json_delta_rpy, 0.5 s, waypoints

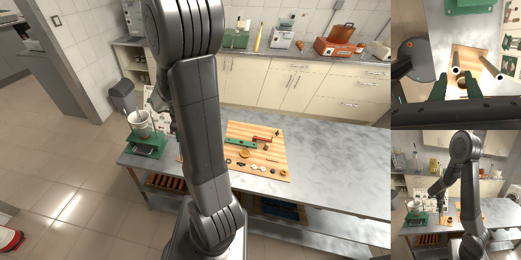R 396 209 199, 0 0 -100, 100 3 0, 32. Base. Head 13 45. Camera -90 20 762, 69 16 -71, 23 -97 0

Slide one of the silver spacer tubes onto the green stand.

{"arm": {"position": {"x": -0.3, "y": 1.2, "z": -64.1}, "rotation": {"roll": -0.1, "pitch": 0.0, "yaw": 0.1}}, "base": {"forward": -0.2, "left": -0.3, "turn_left": 0.0}}
